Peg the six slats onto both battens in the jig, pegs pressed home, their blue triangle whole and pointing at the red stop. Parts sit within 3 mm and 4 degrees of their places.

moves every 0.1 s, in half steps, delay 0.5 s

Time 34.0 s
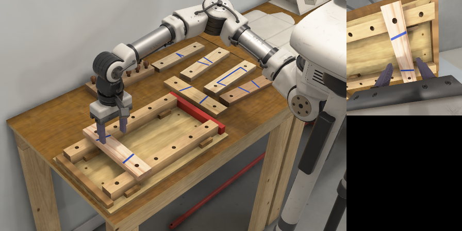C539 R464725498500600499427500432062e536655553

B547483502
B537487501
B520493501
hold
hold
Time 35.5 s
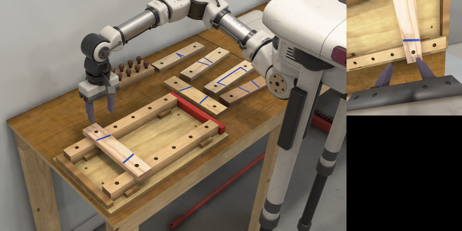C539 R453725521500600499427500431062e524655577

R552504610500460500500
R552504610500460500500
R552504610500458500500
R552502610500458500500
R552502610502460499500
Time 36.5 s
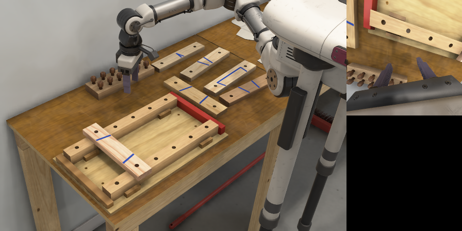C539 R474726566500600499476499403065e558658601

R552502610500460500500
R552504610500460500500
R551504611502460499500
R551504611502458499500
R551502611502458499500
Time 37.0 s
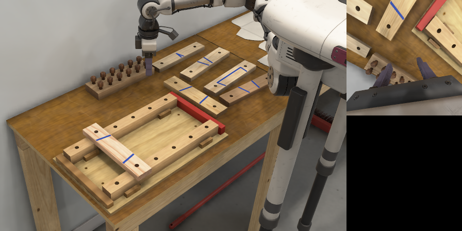C539 R487727594500600499511499401065e577661607

R552506610500458500500
R550514605500462500500
R544522595500466500500
R529528566502476499500
R514528533503486501500
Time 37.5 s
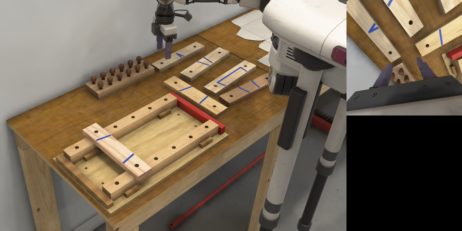C539 R500728622500600500544500410065e590665608

R504520509
R501510502
hold
hold
hold
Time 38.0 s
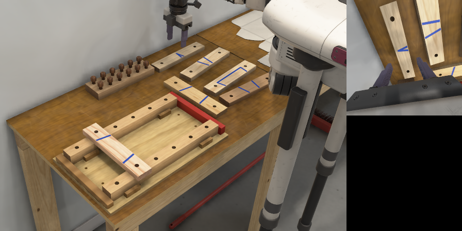C539 R512732646500600499569499428065e594670609

hold
R500520500
R502540499497500499500
R502554499
R501552502
R501548502
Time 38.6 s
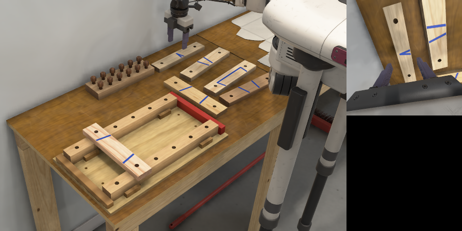C539 R512735647500600501571500429065e595672609

R500540500
R500530500
R500520500
hold
R500502500
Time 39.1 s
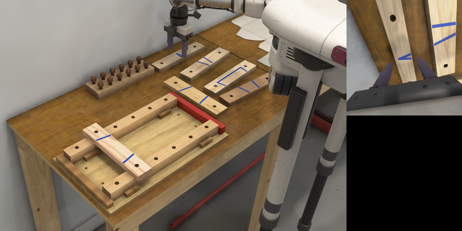C539 R512745647501600499571499430065e594676609

hold
R500500500500500500471
hold
hold
hold
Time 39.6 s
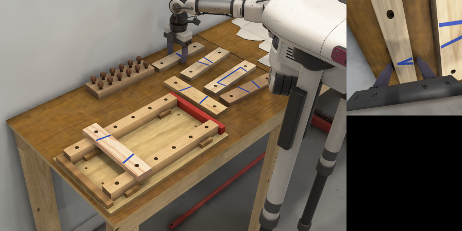C539 R512751647500600499571499430065e594680610

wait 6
R500484500
R501464497500502500500
R502432488500506500500
R503410475500512500500
R502404447502524499500
R504416420502536499500
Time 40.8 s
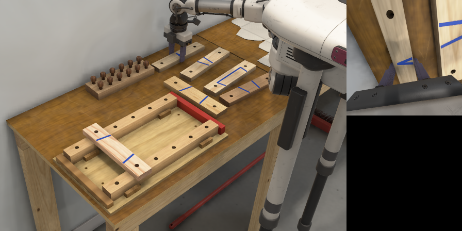C539 R512751647501600499571499430047e594680610

R505444398500546500500
R506468385498552501500
R506490378497556499500
R505498377499556498500
R505502377500558500500e510482494
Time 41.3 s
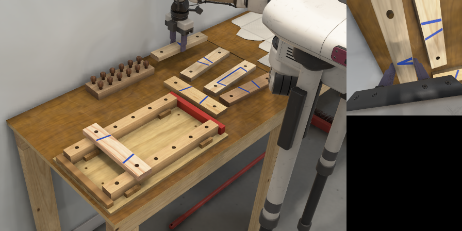C539 R513734642500600500564500423047e597671609

R507500376500558500500e506480493
R507502376498558501500e500476494
R504502375498556501500
R504500375498556501500
R504500375500558500500e470488502
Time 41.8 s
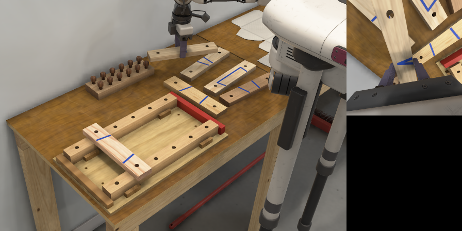C539 R514726615500600500525500403047e604661606

R505500377500558500500e460504508
R506502378498556501500e452498505
R505506383498554501500e442486500
R505512392500550500500e433508506
R501516424500536500500e443522509
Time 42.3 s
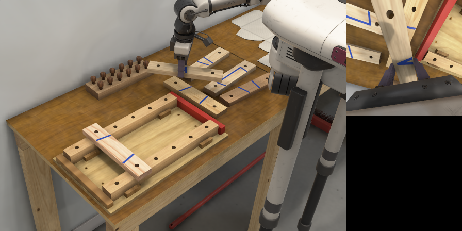C539 R515726581500600500471500404047e601654604

R500520459498522501500
R501516487
R500510496
hold
hold
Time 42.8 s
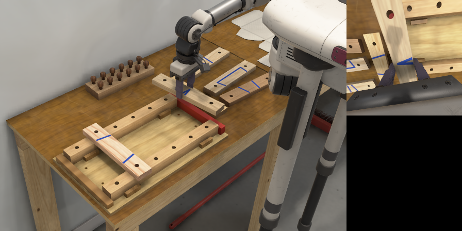C539 R517728551500600501432501427047e587655605

hold
R497508499
R497518497499500498500
R497526497
R497526499
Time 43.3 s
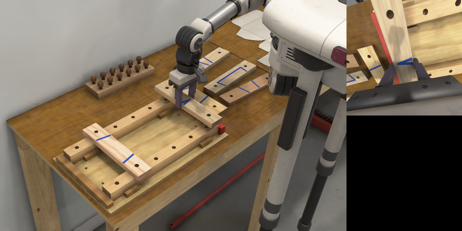C539 R517731548500600500427500431047e585656606

R500522500
R500516500
R500508500
R500504500500500500513
R500502500
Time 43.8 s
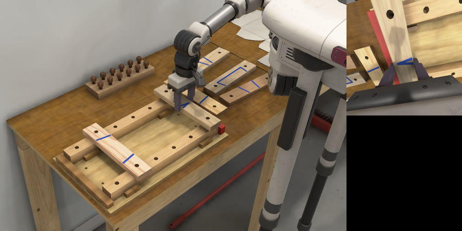C539 R516735548501600500427500431047e583658606

hold
hold
hold
hold
hold
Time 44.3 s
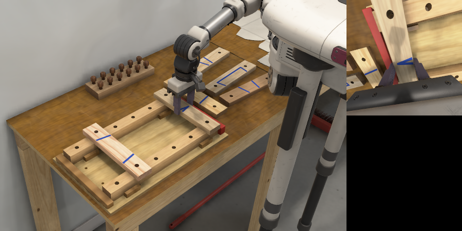C539 R516738548500600500427500431047e583659607

hold
R500490500
R500476500
R501452502
R502432506500502500510
R509426533500516500500
R519436566500530500500
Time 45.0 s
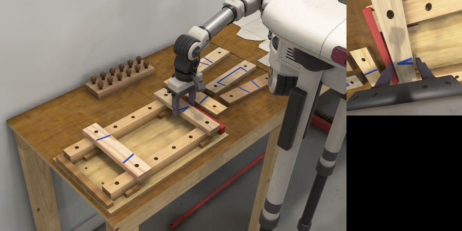C539 R516738548500600500427500431060e582659607

R527458595500544500500
R532480608500548500500
R532494614500552500500
R532498614500552500500e580508484
R532500614502554499500e567510485
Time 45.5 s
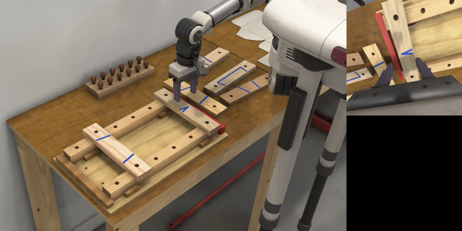C539 R517723552500600500423500436064e588653605

R532500614502552499500e556506483
R532500614502552499500
R533500616500552500500
R533500616500554500500
R532502614500552500500
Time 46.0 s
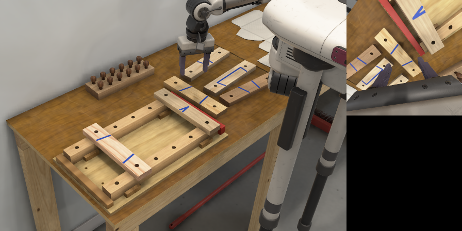C539 R526719582500600499402500479070e615653601

R531502615502552499500
R531504615502552499500
R531520611502550499500
R528538599502546499500
R519558572502534499500
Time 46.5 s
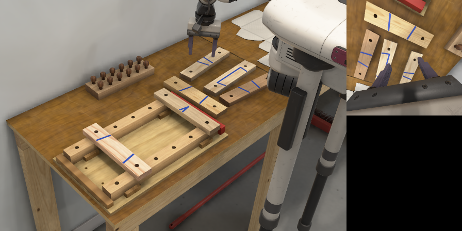C539 R533719609500600499402500521070e623654598

R509566544500520500500
R503554518500508500500
R500534506
R500516500
R500510500
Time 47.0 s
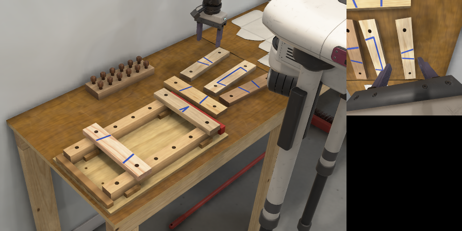C539 R541725636500600500420501559070e624656598

hold
hold
R499500498
hold
hold
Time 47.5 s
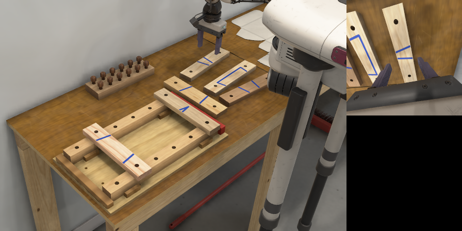C539 R542735640501600499423501564070e623661600

hold
R498516501
R499534503501500502500
R499548503e502530506
R501550502e502530506
R500548500e499530507
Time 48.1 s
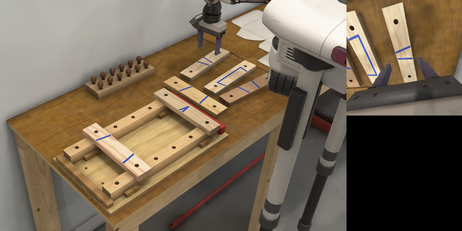C539 R542735640500600500423501564070e623662600

R500542500
R500532500
R500520500
R498508501
hold
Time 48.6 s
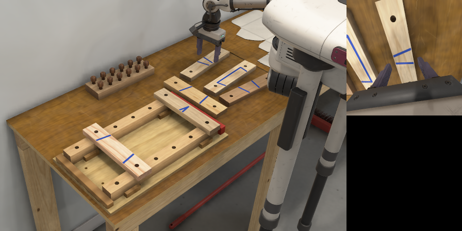C539 R542745640500600500423500564070e623666601

R500500500
R500500500502500499472
hold
R500500500500500500500
hold
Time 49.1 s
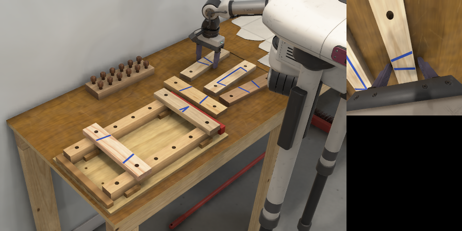C539 R542750640500600500423500564070e622670602

hold
hold
hold
hold
R500484500
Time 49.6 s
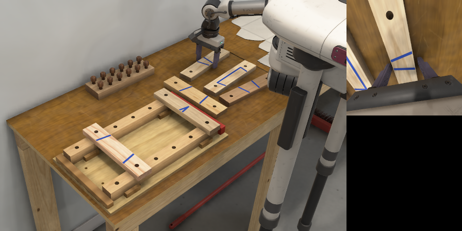C539 R542751640500600500423500564062e622670602

R499466498
R497434488500496500500
R492410475500490500500
R485404452500482500500
R475416428500472500500
R465444406499462498500
R460468393499456498500
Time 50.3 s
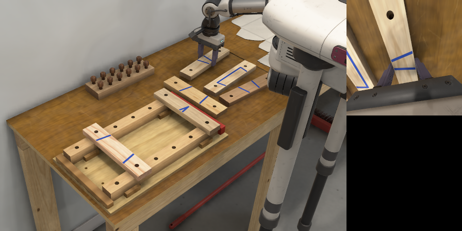C539 R542748640500600500423500564053e622669602

R457488386497456499500
R459494385498454501500
R458498383498454501500e470502512
R456500384500454500500
R457502386498454501500
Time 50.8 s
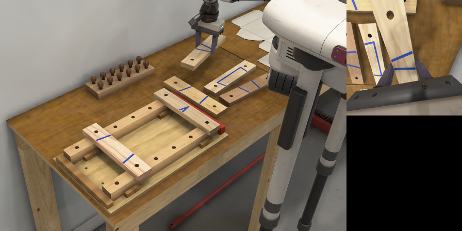C539 R537727626500600501412499548053e623657599

R457500386498454501500
R459500385498454501500
R459498385500454500500
R457498386500454500500
R457498386498454501500e400502509
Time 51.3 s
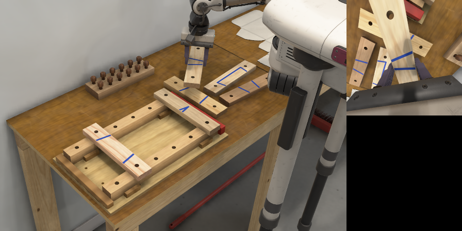C539 R526726597500600500401500510053e616655601

R457500386498454501500e391506504
R457502386498454501500e384506498
R458504390498456501500
R463510401498460501500
R473516431498472501500
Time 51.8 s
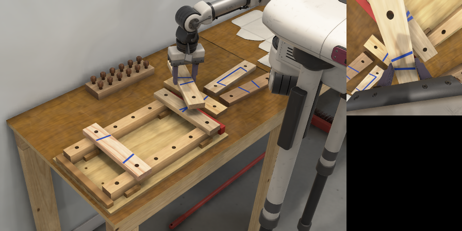C539 R514726565500600500406500466053e592653605

R485520463500486500500
R495514487
R499508498
hold
hold
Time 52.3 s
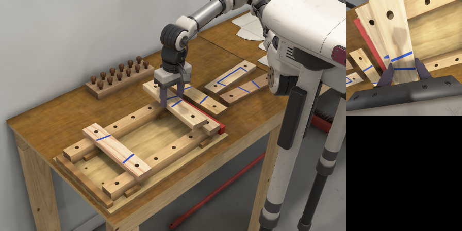C539 R504727538500600499425499434053e565655603

R500500500
hold
hold
R500510500
R502522499498498501500
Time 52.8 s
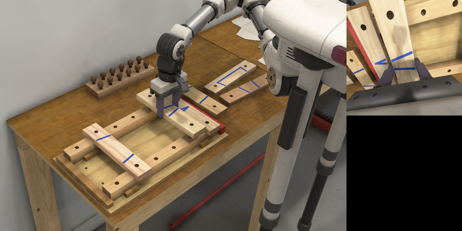C539 R503730535500600499427499432053e563655602

R502528499
R500528500
R499522498
R499516498
R500508500
R500504500500500500510
R500502500
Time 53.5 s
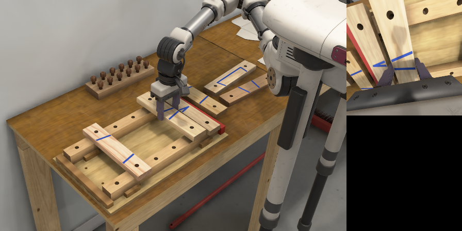C539 R503734535500600499428499431053e563657603

hold
hold
hold
hold
hold
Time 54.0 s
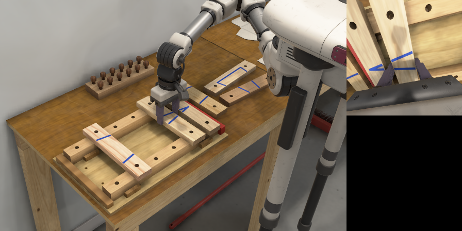C539 R503738535500600499428499431053e562659603

hold
R500490500
R500474500
R501450502
R505432507500498500505
R523428529500486500500e554480506
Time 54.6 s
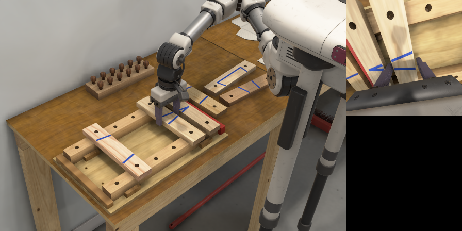C539 R503738535500600499428499431063e561659603

R543436556502470499500e590496519
R562458581502456499500
R572480589500448500500
R578494593499446498500
R581500590501446497500
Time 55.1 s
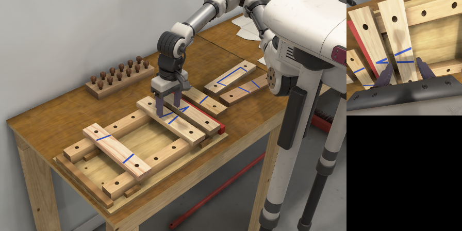C539 R504727536499600499428499430063e564655602

R584500588502446499500
R588500582502446499500
R591500579500446500500
R594502576502444499500
R599502571502444499500e628534438
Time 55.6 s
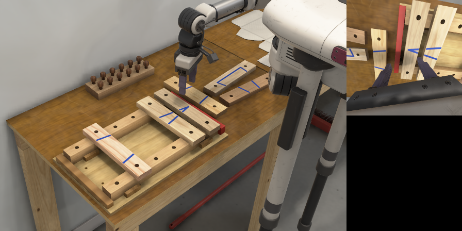C539 R520719557500600498461498408068e593659607

R601500566501444497500e623514427
R603500561501446497500e616498415
R604504557501446497500e605496409
R602520553499448498500e592518410
R593538548499452498500
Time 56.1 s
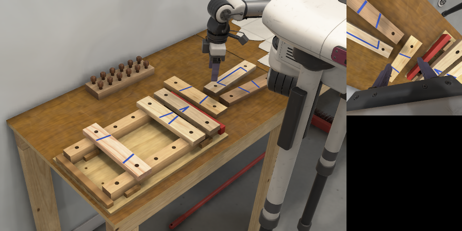C539 R543719577499600499508499400068e628672600

R568558534500464500500
R541564520502478499500
R516554508502490499500
R505534502
R500516500
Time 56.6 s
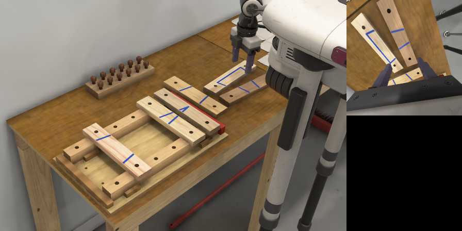C539 R569722592500600499551499414068e656675579

R500508500
hold
hold
hold
R498518501
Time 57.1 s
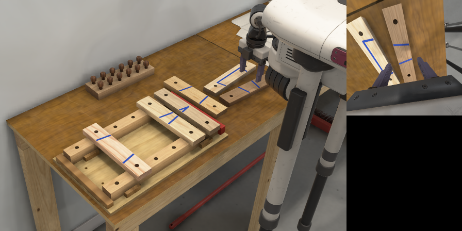C539 R577734596500600500562500422068e663685569

R498536501
R498550501
R500552500
R500548500
R500540500
R500528500
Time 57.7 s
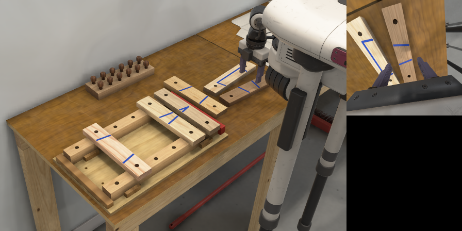C539 R577736596500600500562500422068e663686569

R500520500
hold
R500504500
hold
R500500500498500501472
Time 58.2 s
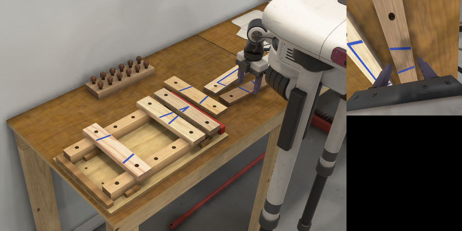C539 R577748596500600500562500422068e663691569

hold
hold
hold
hold
hold
hold
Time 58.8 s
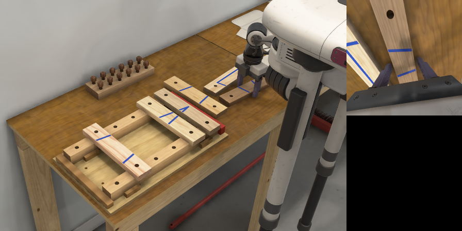C539 R577751596500600500562500422068e663692569

hold
R499490498e500500500
R499474498500498500500e502496499
R495450498502496499500
R487430495502494499500
R468414485500486500500
R447412477500476500500
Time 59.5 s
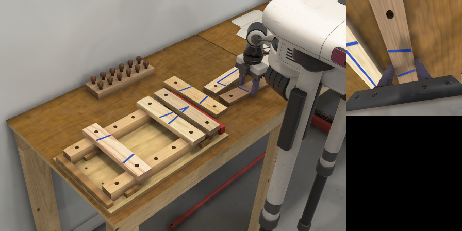C539 R577751596500600499562500422051e663693568

R420430464500464500500
R404452456500458500500
R394476449500454500500
R393490445498452501500
R393498441498450501500e374494583
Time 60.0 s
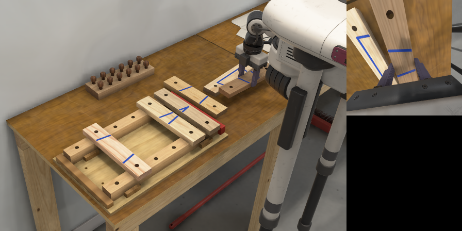C539 R574737594500600500566500425051e662687572

R396500437498448501500e368496572
R400500431500448500500e361496562
R404500425501448502500
R408500419501448502500
R413498415498450501500
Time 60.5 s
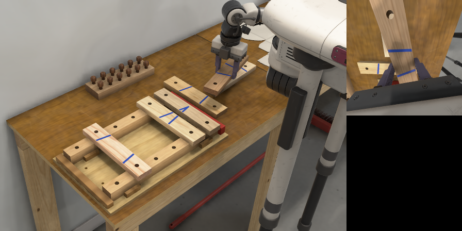C539 R550726583500600500588500453051e640678593

R417498411498450501500
R422498407498450501500
R427498403501450502500
R432498398501450502500
R435500397498450501500
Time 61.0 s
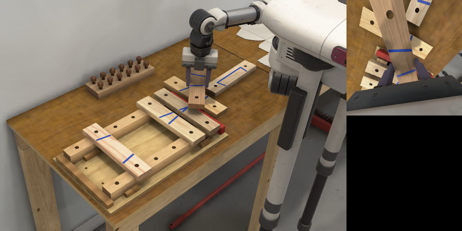C539 R525726565500600500600500497051e605676608

R440502397498452501500
R446508407498458501500
R458512424501466502500e412514461
R474516452498478501500e445518471
R488516477498488501500
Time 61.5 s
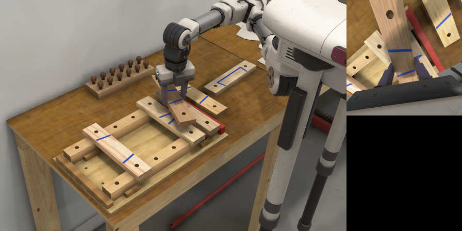C539 R504726538500600500590500544051e561673605

R495512493
R499508498
hold
hold
hold
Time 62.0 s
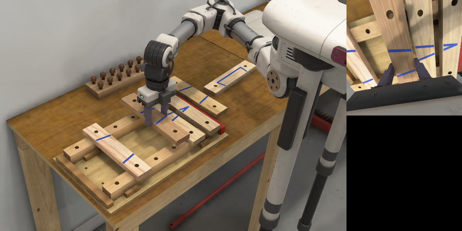C539 R494728520500600499574500568051e542675597

R502512499502500499500
R502524499
R504530498502502499500
R503528501
R500522500
R500516500
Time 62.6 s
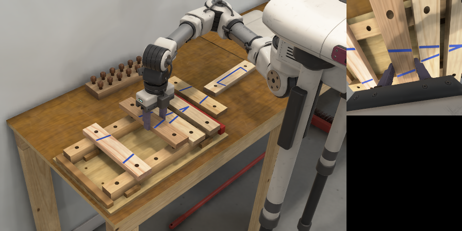C539 R493730519500600499573501569051e542676597

R500508500
R500504500500500500510
R500502500500500500508
hold
hold
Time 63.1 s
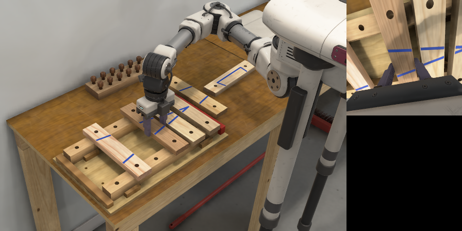C539 R494737519501600500573500568051e541679597

hold
hold
hold
hold
R500490500
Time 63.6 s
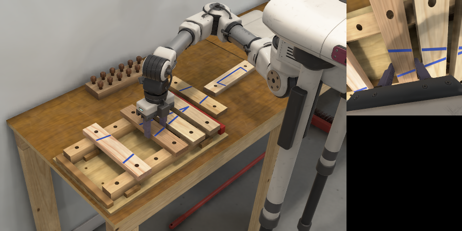C539 R494738519501600500573500568051e541679597

R500476500
R500450500
R502432506500500500515
R518426532
R536436561500498500500
R549458588
R556478598
